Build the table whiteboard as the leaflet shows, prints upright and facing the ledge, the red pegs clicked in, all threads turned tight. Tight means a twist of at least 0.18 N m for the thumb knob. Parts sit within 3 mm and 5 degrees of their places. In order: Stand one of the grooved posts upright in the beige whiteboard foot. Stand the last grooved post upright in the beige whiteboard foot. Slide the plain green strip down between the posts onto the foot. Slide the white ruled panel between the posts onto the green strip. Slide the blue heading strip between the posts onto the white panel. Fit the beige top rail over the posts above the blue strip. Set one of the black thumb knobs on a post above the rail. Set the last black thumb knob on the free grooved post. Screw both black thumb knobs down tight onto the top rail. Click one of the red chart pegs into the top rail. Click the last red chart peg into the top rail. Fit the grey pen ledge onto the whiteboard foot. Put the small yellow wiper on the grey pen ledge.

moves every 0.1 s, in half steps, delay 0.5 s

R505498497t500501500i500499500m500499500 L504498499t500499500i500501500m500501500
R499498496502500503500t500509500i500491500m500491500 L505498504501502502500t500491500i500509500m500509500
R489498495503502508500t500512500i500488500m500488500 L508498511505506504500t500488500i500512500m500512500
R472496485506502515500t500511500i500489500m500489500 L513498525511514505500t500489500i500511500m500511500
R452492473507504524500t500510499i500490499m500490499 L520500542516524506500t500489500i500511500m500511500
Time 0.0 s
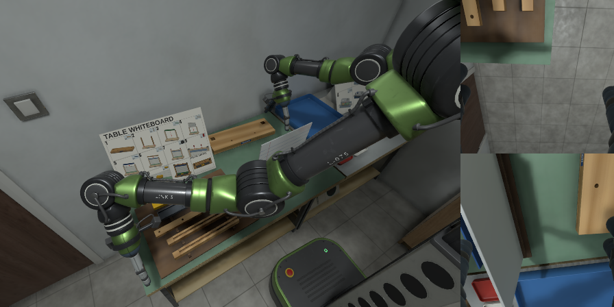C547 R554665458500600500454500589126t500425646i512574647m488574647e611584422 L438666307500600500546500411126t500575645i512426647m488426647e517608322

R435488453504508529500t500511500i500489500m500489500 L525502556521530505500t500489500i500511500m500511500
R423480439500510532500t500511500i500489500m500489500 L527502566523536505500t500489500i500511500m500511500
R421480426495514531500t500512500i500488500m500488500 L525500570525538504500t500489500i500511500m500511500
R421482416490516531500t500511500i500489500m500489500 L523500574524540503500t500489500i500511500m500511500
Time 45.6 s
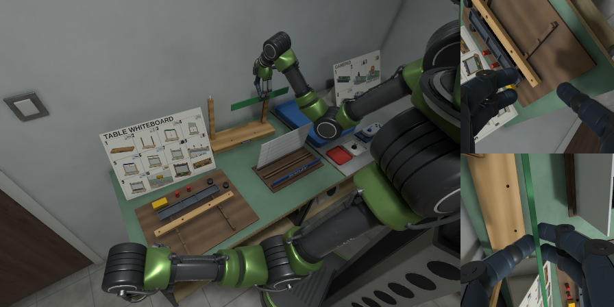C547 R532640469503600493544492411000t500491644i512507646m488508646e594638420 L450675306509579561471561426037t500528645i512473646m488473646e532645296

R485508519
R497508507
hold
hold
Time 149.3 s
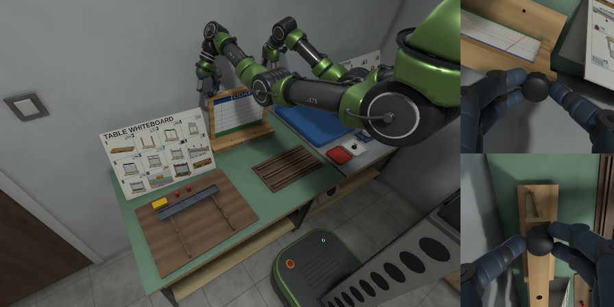C547 R547641507505600492550491414022t500480646i512519647m488520647e615612441 L477641471507600506425509434020t500519646i512481647m488482647e533595407

R505496497502614499500t500512495i500492497m500489496 L503496501501612502500t500488495i500508497
R505496497502608499500t500509496i500495498m500492497 L503496501501606502500t500490497i500507498m500507498
R505496497502584499500t500503499i500499500m500497500 L503496501500582500500t500497499i500502499m500502499
R505496497500550500500t500499500i500501500m500501500 L504496500500548500500t500501500i500499500m500499500
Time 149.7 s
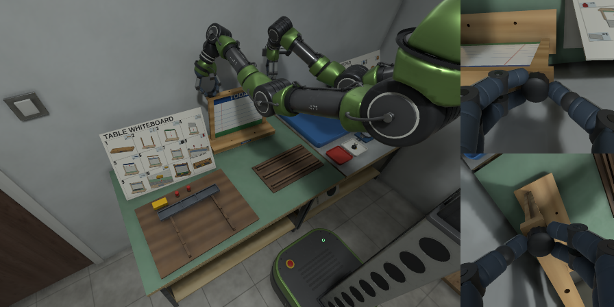C547 R548642507501600490503490401019t500483645i512518646m488519647e612609441 L477641472509600502403509477017t500518645i512483647m488483647e535604403

R505496497500494500500t500498500i500503500m500503500 L503496498500492500500t500502500i500498500m500498500
R504498500500442500500t500497500i500504500m500504500 L502496496500444500500t500503500i500497500m500497500
R503498501500406500500t500497500i500504500m500504500 L502496496500408500500t500504500i500496500m500496500
R502498499500390500500i500502500m500502500 L503498493500392500500t500504500i500496500
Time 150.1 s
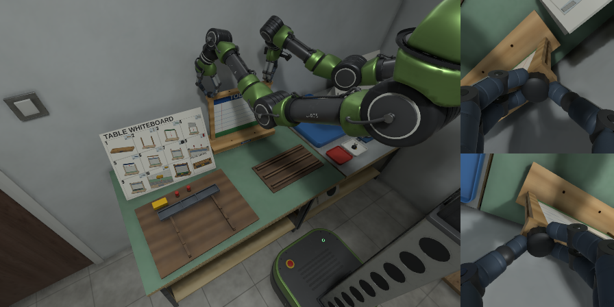C547 R548642506495600493442491419018t500483645i512517646m488519646e607600443 L477641472508600496409509540017t500518645i512483646m488483647e535611398

R502498499500386500500t500498500i500501500 L504498495501388502500t500502500m500497500
R500498500500386500500t500498500i500501500 L504498495499386503500
R500498500500386500500m500499500 L502496496499386503500
R500498500501388502500 L502496496498390501500
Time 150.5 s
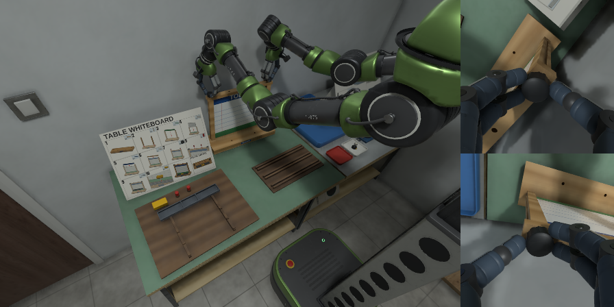C547 R548641506495600493435491425024t500480645i512520646m488522647e607599443 L477641472508600496412509547022t500521646i512481647m488481647e535611398

R502498499501408502500 L501496495498410501500
R502498499501432502500t500504500i500497500m500495500 L504496495498434501500t500495500i500504500m500505500
Rt500510500i500490500m500495500 L504498495i500505500m500506500
R502498496500488500500t500504500m500494499 L502498496500488500500t500495500i500505500
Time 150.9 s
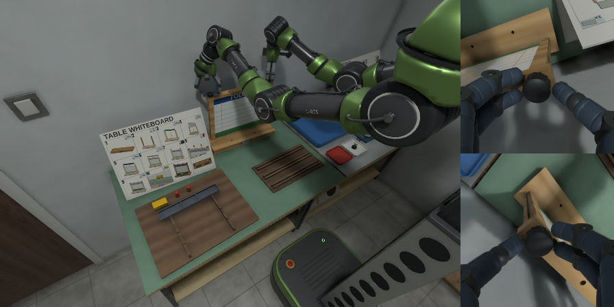C547 R547641506500600491493491401029t500477645i512522646m488524647e611608441 L478641472509600501401509487029t500524646i512477647m488477647e535606402

R503498498500502500500t500502500i500496500m500498500 L502498496500502500500t500495500i500505500m500506500
R503498498500514500500t500503499i500500499m500497499 L502498496500514500500t500499500i500505500m500501500
R503500498500544500500t500509497i500497498m500494498 L503498498500542500500t500496499i500502499m500504499
R506500499500576500500t500514495i500493497m500490497 L503498501502576499500t500491496i500505497m500507497
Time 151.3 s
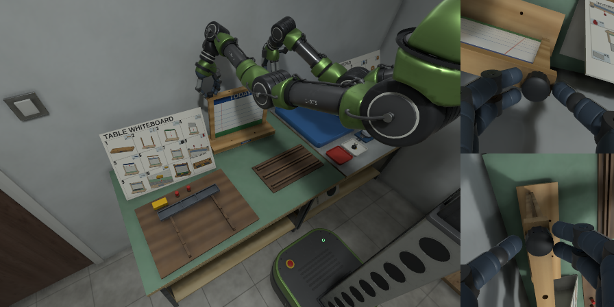C547 R547641507505600492546491412028t500477645i512522646m488522647e615612441 L478641471507600505423509437028t500523646i512478647m488478647e533596406

R506498499500602500500t500513495i500491497m500489497 L503498501502600499500t500487495i500508497m500510496
R506496499500612500500 L503498501501610502500t500490496i500506498m500508497
R506496499502614499500i500491497m500489496 L503496501501612502500
R505496497502614499500 L503496501501614502500
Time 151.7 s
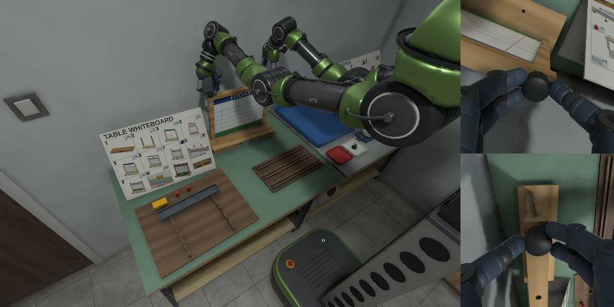C547 R547641507505600493550491414021t500480646i512517647m488519647e615612441 L477641471507600505425508434020t500519646i512482647m488481648e533595407

R505496497502614499500 L503496501501612502500i500506498
R505496497502608499500t500509497i500493498m500492498 L503496501501606502500t500493498i500504499m500506498
R505496497502584499500t500503499i500498499m500498499 L504496500501582502500t500498499i500502499m500502499
R505496497502550499500t500499500i500501500m500501500 L504496500500550500500t500501500i500499500m500499500
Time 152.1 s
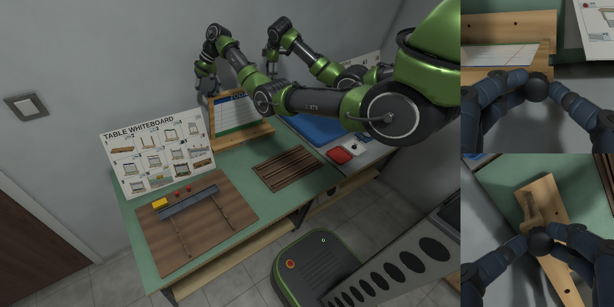C547 R548642506501600490503490401017t500483645i512517646m488519647e612609441 L478641472509600502403510477018t500518645i512483646m488482647e535604403

R503496498500494500500t500498500i500503500m500502500 L503498498500494500500t500502500i500498500m500498500
R504498500500442500500t500497500i500504500m500503500 L502498496500444500500t500503500i500496500m500497500
R503498501500406500500t500497500i500504500m500504500 L502498496500408500500t500503500i500496500m500496500
R503498501500390500500 L502496496500392500500
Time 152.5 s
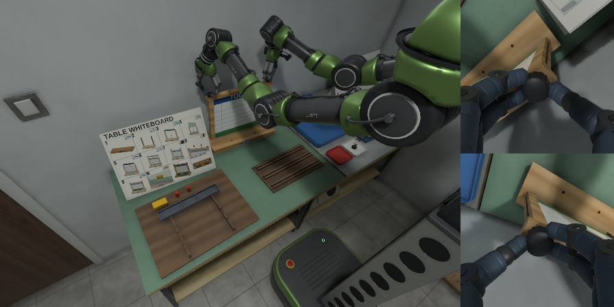C547 R548642506495600492442491419017t500483645i512516646m488518646e607600443 L477641472508600496409509539019t500518645i512483646m488482647e535611398

R502498499500386500500t500498500m500501500 L502496496501386502500i500498500
R502498499500386500500t500498500i500501500 L504496495499386503500t500501500
R502498499501386502500i500501500 L503498493499386503500i500499500
R500498500501390502500 L503498493498390501500
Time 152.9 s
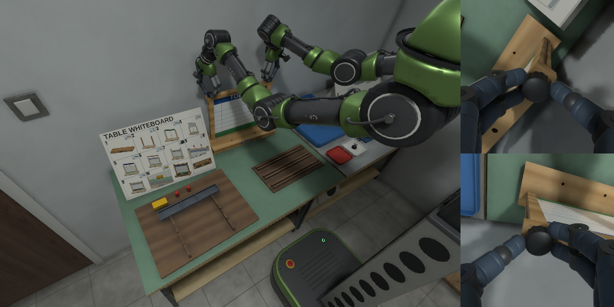C547 R548641506495600493435491425023t500480645i512519646m488521647e606598443 L477641472508600495413509548023t500521646i512481646m488480647e535611398

R500498500501408502500t500499500 L501498495498408501500
R502498499501432502500 L502496496498432501500
R503498498500460500500 L502496496500462500500
L504496495501482502500
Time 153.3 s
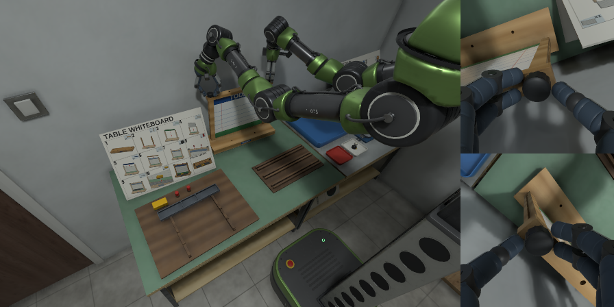C547 R547641506500600491493491401028t500477645i512522646m488523647e611608441 L478641472509600501401509487029t500523646i512478646m488477647e535606402

hold
hold
hold
L503498498
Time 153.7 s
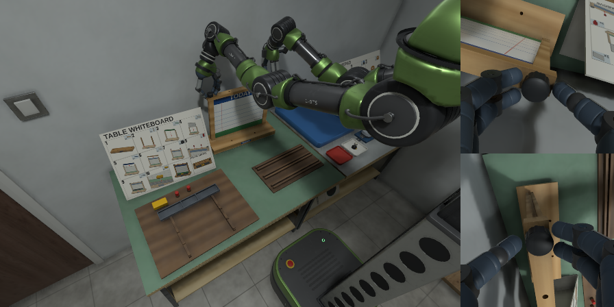C547 R547641507505600492546491412029t500476645i512522646m488523647e615612441 L478641471507600505423509437029t500524646i512477646m488477647e533596406

R502500499499502503500t500508500i500492500m500495500 L503498498500502500500t500495500i500505500m500506500
R501500497499504503500t500510500i500491500 L503498501499504498500
R501502497499508503500t500505500i500496500m500495500 L502500499499508498500t500495500i500505500m500506500
R502500499500510500500t500499500i500501500m500494500 L502498499500510500500i500505500m500506500
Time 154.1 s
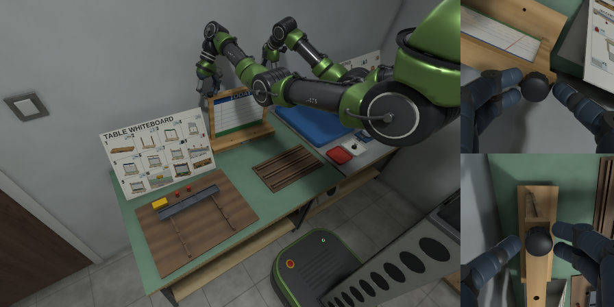C547 R547641506506600493554491416030t500476645i512522646m488523647e615612441 L478641471506600506428508431029t500524646i512477646m488477647e533595407

R503500498500528500500t500504498i500497499m500497499 L503500498502528499500t500498499i500501500m500502499
R504500500500560500500t500510497i500493498m500494498 L503500498502558499500t500494498i500504499m500505498
R506500499500592500500t500512496i500492497 L502500499502588499500t500488496i500507497m500508497
R504500500500610500500t500510497m500494498 L502498499500604500500t500486494i500510496m500509496
R506498499500616500500t500510496i500491497m500492497 L503498501501610502500t500487495
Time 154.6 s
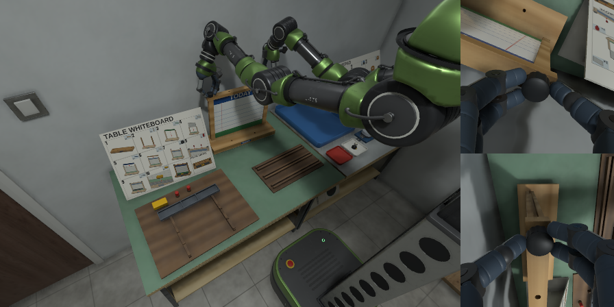C547 R547641506504600492551491415021t500481646i512518647m488519647e615613441 L477641472507600505427509433021t500520646i512481647m488482647e533594407

R506498499500616500500t500511496i500490497m500491497 L503498501501612502500i500510497m500509497
R505498497500616500500t500513495i500489496m500491496 L504496502501612502500
R505498497501614497500i500489497 L503496501501610502500
R505498497501598497500t500506498i500495499m500495499 L503496501501594502500t500494498i500505498m500505498
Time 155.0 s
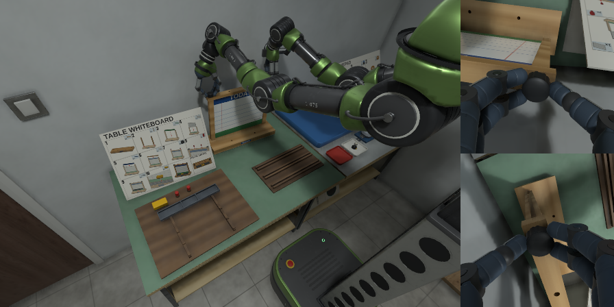C547 R547642506501600491519491402018t500483645i512518646m488519647e614611441 L477642472509600504408510461018t500519645i512482647m488484647e534600405

R505498497501572497500t500499500i500501500m500500501 L503496501503568501500t500499500i500500499m500500499
R505498497500524500500t500498500i500502500m500502500 L503496501502522499500t500501500i500498500m500498500
R503498498500466500500t500497500i500503500m500503500 L503498498500468500500t500502500i500497500m500497500
R503498498498420501500t500497500i500504500m500504500 L502498496500424500500t500504500i500497500m500497500
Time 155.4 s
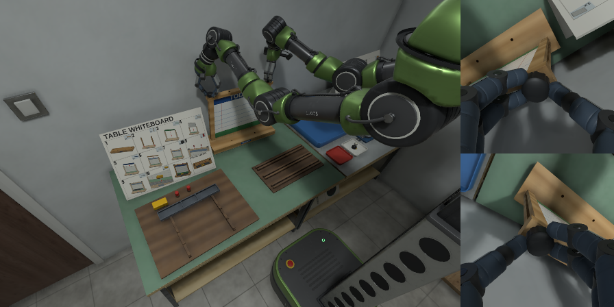C547 R548642506495600492454490412018t500483645i512518646m488518646e609604442 L477642472509600497403510524018t500518645i512483646m488484646e535608400

R502498499500394500500 L504498495498400501500
R503498501501386502500t500497500i500502500m500502500 L501496495498392501500m500498500
R501498502501384502500 L502496496498390501500i500499500m500497500
R500498500501384502500 L501496495498390501500i500499500
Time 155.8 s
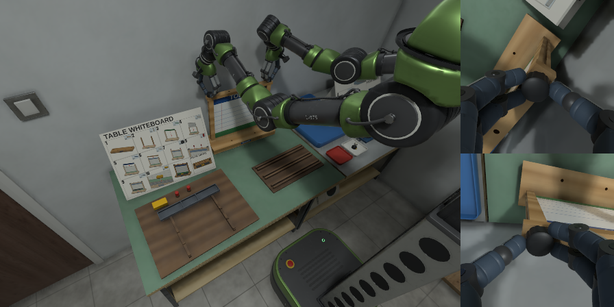C547 R548642506493600494427491433022t500481645i512519647m488520647e606596444 L477642472508600495416509554021t500520645i512480646m488482646e535612397

R499498498503384501500 L503498493499390503500t500501500
R501498497503396501500 L503496493499400503500
R502498499503418501500 L504496495499422503500
R502496499501448502500t500508500i500495500m500494500 L502496496500450500500t500494500i500507500m500508500
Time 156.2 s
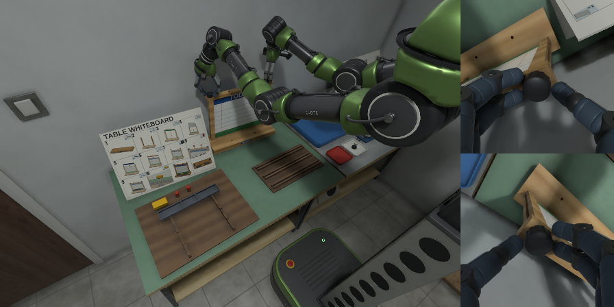C547 R547642506498600491476490403028t500477645i512523647m488523647e609605441 L478642472510600500401510503027t500523645i512478646m488479646e535608400

R502498499501476502500t500509500 L503498498500478500500t500499500i500501500m500501500
R503498498498496501500t500504500i500495500m500494500 L502498496500496500500t500494498i500504499m500504499
R503498498500506500500i500499500m500498499 L503498498500506500500t500495500i500505500m500505500
R503498498500528500500t500505498i500496499m500495498 L503498498500528500500t500496500i500504500m500504500
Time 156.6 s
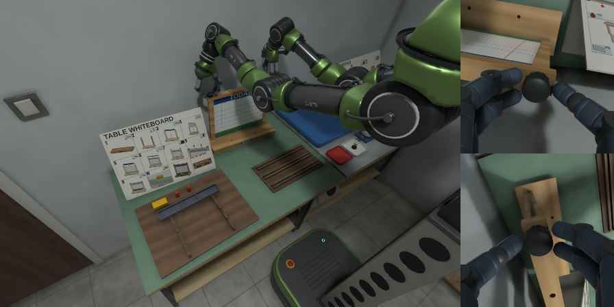C547 R547642506503600492538491408029t500476645i512523647m488523647e614611441 L477642472508600505417509445029t500524645i512477646m488477646e534599405

R506500499500562500500t500511496i500493498m500492497 L502498499500560500500t500501500i500499500m500499500
R506500499498592501500t500514494i500491496m500489496 L502498499500588500500t500496498i500503498m500502498
R506498499500610500500t500513495i500491497 L502498499500604500500t500491496i500506497m500506497
R506498499500616500500t500510497i500493498m500490497 L503498501501610502500t500488495i500509497m500509497
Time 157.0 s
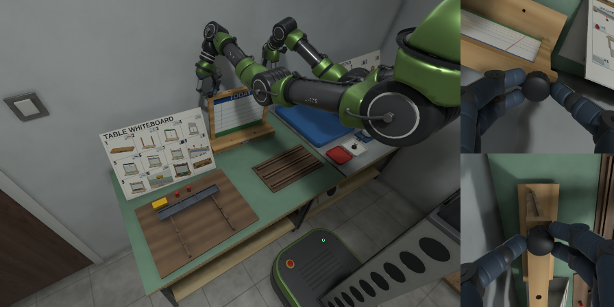C547 R547641506504600492552491415021t500481646i512519647m488519647e615613441 L477641471507600506426509434022t500520645i512481646m488481646e533595407

R506496499502618499500t500511496i500492497m500489496 L503498501503612501500t500489496
R505496497501616497500i500491497m500488496 L503496501503612501500
R505498497499614498500 L503496501500610500500
R505498497499598498500t500506498i500496499m500494498 L503496501501594502500t500495498i500504499m500504499
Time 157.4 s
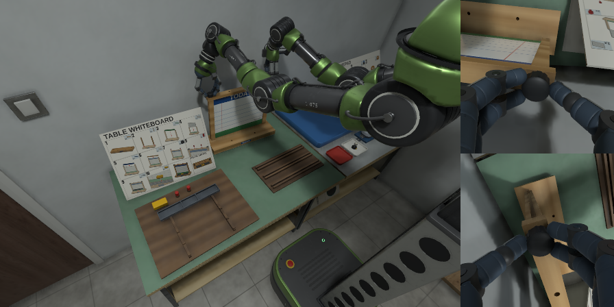C547 R547642506501600490519490402018t500483645i512518646m488519647e614611441 L477642472509600503408509463020t500519645i512482646m488482646e534600405

R505498497500572500500t500501500i500501500m500501500 L503496501501568502500t500500499i500501500m500500499
R505498497500522500500t500499500i500502500m500502500 L503496498503522501500t500502500i500499500m500498500
R503498498500466500500t500497500i500503500m500503500 L502496496500468500500t500502500i500497500m500497500
R503498498500420500500t500496500i500503500m500503500 L504496495500424500500
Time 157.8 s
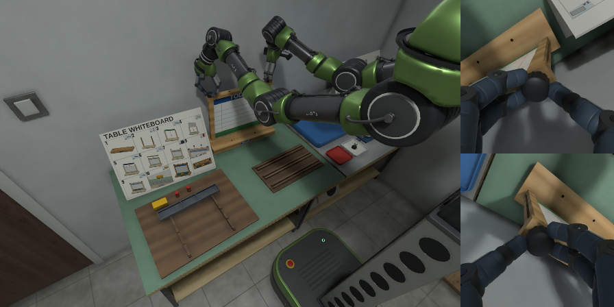C547 R548642506495600492454490412018t500483645i512517646m488519647e609604442 L477642472509600498404510525018t500518644i512483646m488483646e535609400

R502498499500396500500i500503500 L502496496500398500500
R503498501503386501500i500502500 L502498496500390500500
R501498502503384501500t500499500 L502498496498388501500
R500498500501384502500t500499500 L504498495498388501500
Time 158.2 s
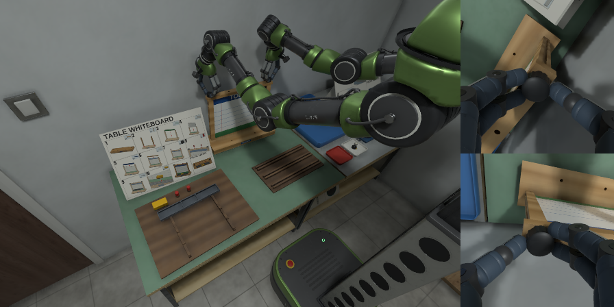C547 R548642506493600494427491433022t500481645i512519646m488521647e606596444 L477642472508600495417509556021t500520644i512482646m488481646e535612397

R500498500501384502500t500499500 L504496495498388501500
R500496500501396502500t500499500 L501496495498400501500
R502498499503418501500 L501496495498420501500i500499500m500499500
R502496499501446502500 L503496493498448501500
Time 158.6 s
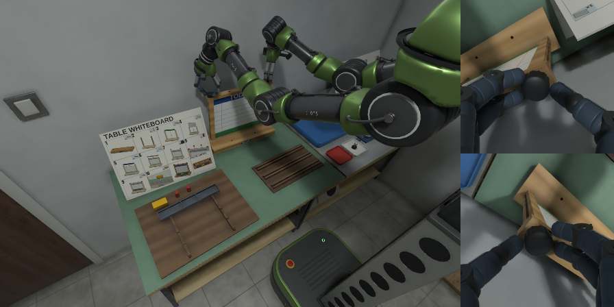C547 R547642506498600491475490404028t500478645i512522646m488523647e609605441 L477642472510599500401510504024t500521644i512480646m488480646e535608400

R503498498501470502500 Lt500501500
R503498498 L504498495500490500500
L503498498
L503498498t500501501i500499500m500499500
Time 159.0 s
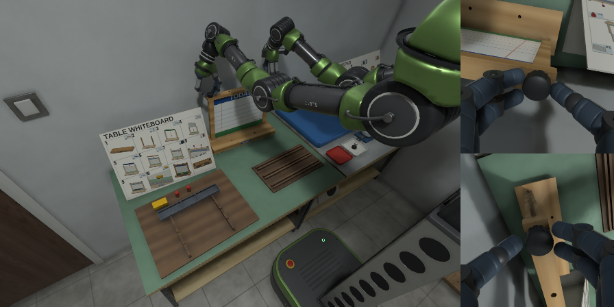C547 R547642506503600491538491408029t500477645i512522646m488523647e614611441 L477641472508600505417510445024t500521644i512480646m488480646e534599405

Lt500502501
R502498499500502500500t500503500i500496500m500495499 Lt500499501i500503501m500503501
R503498498500504500500t500509500m500494499 L505498497501502502500t500491501m500509501
R503498498499508498500t500504500i500495500m500495500 L505498497499506503500t500496500i500504500m500504500
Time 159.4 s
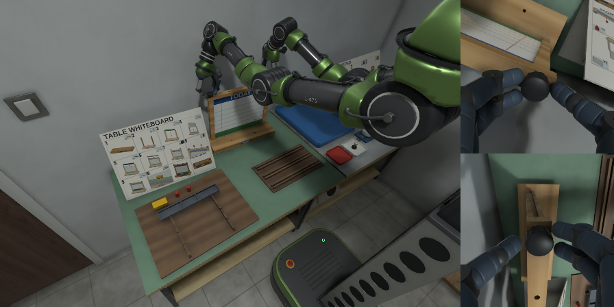C547 R547642506504600493554491416029t500476645i512522646m488523647e616613441 L477641471507600506427509432026t500522644i512479646m488479646e533594407

R503500498499510498500t500504500i500495500m500496500 L505500497499508503500t500498500i500506500m500505500
R503500498501516497500t500499500i500498500m500501500 L503498498500514500500t500497499i500502499m500503499
R503500498502544499500t500506498i500498499m500497499 L502498499500542500500t500491497i500505498m500507498
R503500498500576500500t500511496i500495497m500493497 L502500499500574500500t500486495i500508497m500509497
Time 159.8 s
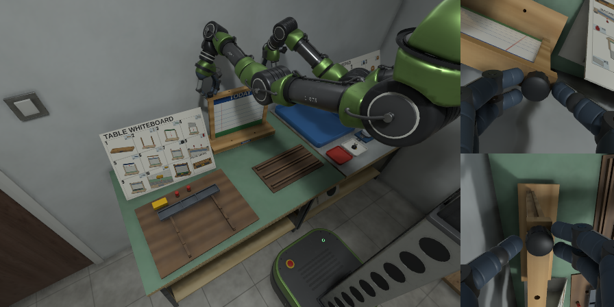C547 R547642507504600492554491416026t500478645i512521646m488522647e616613441 L477641471507600506427509432026t500522645i512479647m488479646e532594407

R504498500500602500500t500512495i500493497m500491497 L502500499500598500500t500485494i500510496m500511496
R506498499500612500500t500508497i500494498m500493498 L502498499501608502500
R506496499502614499500t500508497i500493498m500493498 L503498501501612502500
R505496497502614499500t500509497i500492498m500492498 L503498501501612502500i500510497
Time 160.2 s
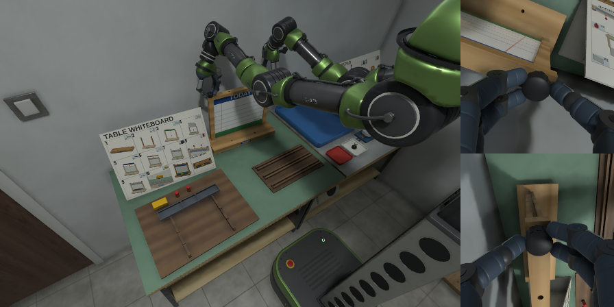C547 R547642506505600492548491413021t500481646i512518647m488520647e615612441 L477641472507600505423509436021t500520646i512482647m488483647e533595407

R505496497502614499500t500511496i500491497m500491497 L503498501500610500500
R505496497502608499500t500508497i500493498m500493498 L503498501500604500500t500490497i500508498m500508498
R505496497502584499500t500503499i500498499m500498499 L503496501500580500500t500497499i500503499m500503499
R506496499502550499500t500499500i500501500m500501500 L503496501501548502500t500501500i500499500m500499500
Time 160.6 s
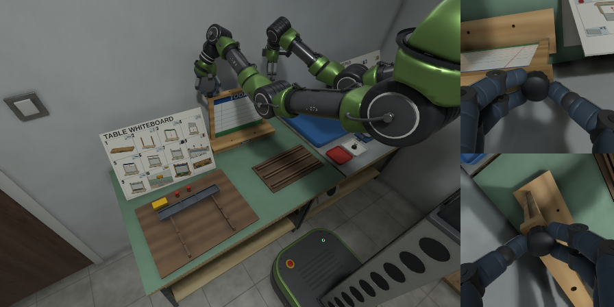C547 R547642506500600490494490401018t500484644i512518646m488519646e612609441 L477642472509600501402509485018t500518645i512482646m488484647e535604403

R504496500500494500500t500498500i500503500m500503500 L503498498501494502500t500502500i500498500m500498500
R504498500500442500500t500497500i500504500m500504500 L502498496501444502500t500503500i500497500m500497500
R502498499498406501500m500503500 L503498493500410500500t500503500i500497500m500496500
R502498499500392500500 L501498495500394500500t500503500
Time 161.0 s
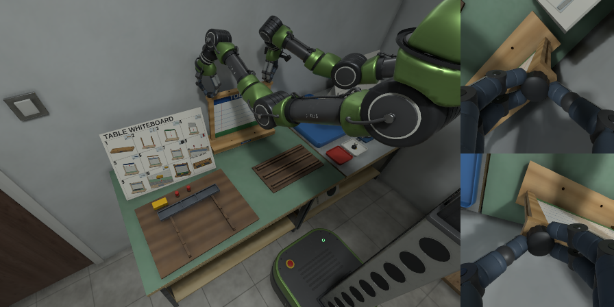C547 R548642506494600493436491424018t500483644i512518646m488518646e607600443 L477642472508600495411509545018t500518645i512482647m488483647e535611398

R502498499500386500500t500498500m500499500 L502496496500390500500t500501500i500499500
R500498500500386500500m500499500 L502496496501388502500t500501500m500498500
R500498500500386500500 L502496496499388503500t500501500
R500498500501390502500t500498500m500501500 L503498493499392503500
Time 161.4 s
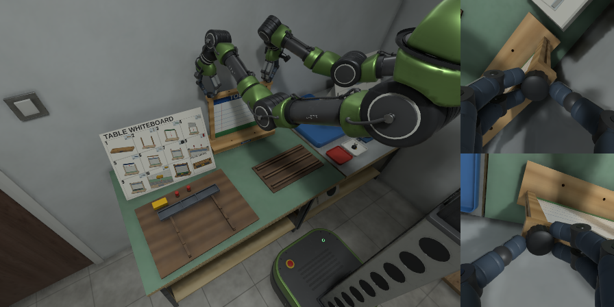C547 R547642506495600493440491420024t500480645i512521646m488522646e607598443 L477642472508600496409509541024t500521645i512479647m488481647e535611398

R502498499501408502500 L503496493498410501500
R503498498501432502500t500503500i500497500m500496500 L504496495498434501500t500496500i500505500m500505500
R503498498t500509500i500491500m500495500 Lt500495500m500506500
R503498498501486502500t500499500i500500501m500499500 L502498496500488500500i500505500
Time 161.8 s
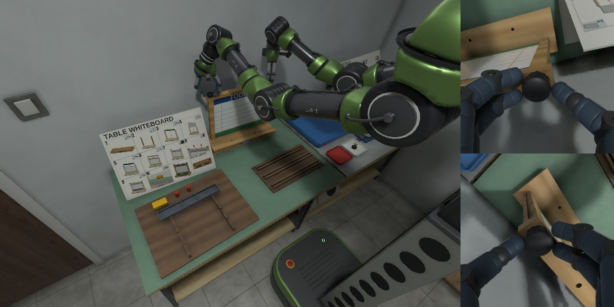C547 R547642506501600490500490400027t500478645i512522646m488522646e611608441 L477642472509600502403509479028t500523645i512477647m488478647e535606402

R503500498500502500500t500503499i500497499m500497499 L502498496500504500500t500495500i500506500m500506500
R503500498500514500500t500507497i500494498m500493498 L502498496500514500500t500499500i500501500m500502500
R503500498500544500500t500511496i500491497m500491497 L502498499500542500500t500495498i500504498m500504498
R503498498500576500500 L503498501500574500500t500490496i500507497m500508497
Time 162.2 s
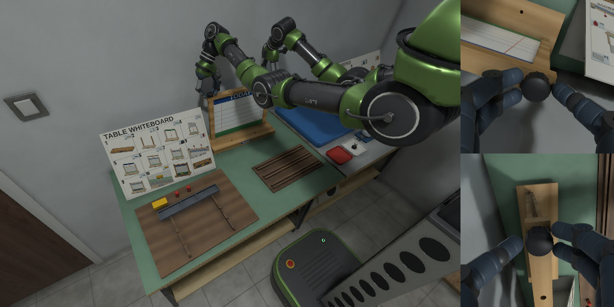C547 R547642506505600492549491413025t500479645i512521646m488521646e615612441 L477641471506600505424508435025t500522645i512479647m488479647e533596406

R506498499500602500500t500510496i500492497m500491497 L503498501500598500500t500487495i500510496m500510496
R506496499500612500500t500510497 L503496501500610500500
R506496499502614499500 L502496499500612500500i500510497
R505496497502614499500 L502496499501612502500m500510497
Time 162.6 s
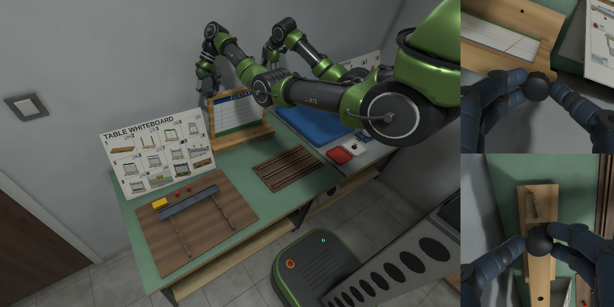C547 R547642506505600492548491413020t500481644i512518646m488519646e615612441 L477641471507600505423508437020t500520646i512482647m488483647e533595407

R505496497502614499500 L503496501503610501500
R505496497502608499500t500508498i500494498m500493498 L503496501503604501500t500491497i500507498m500508498
R506496499502584499500t500503499i500498499m500498499 L503496501500580500500t500497499i500502499m500502499
R506496499502550499500t500499500i500501500m500501500 L503496501500548500500t500501500i500499500m500499500
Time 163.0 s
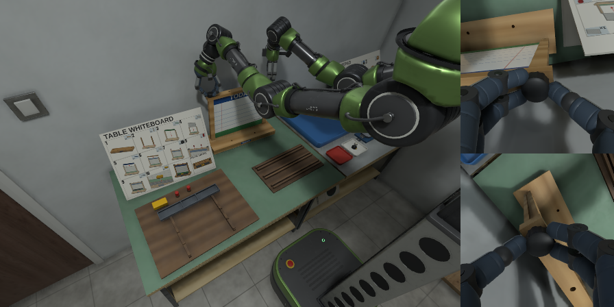C547 R547642506500600490494490401019t500482644i512517646m488518646e612609441 L477642472509600501401509485017t500518645i512483646m488484647e535604403

R504498500500494500500t500498500i500502500m500502500 L503496498500494500500t500502500i500498500m500498500
R504498500498442501500t500498500i500502500m500502500 L502498496500444500500t500503500i500497500m500497500
R502498499498406501500 L504498495500410500500t500504500i500496500m500496500
R502498499500390500500 L503498493501394502500
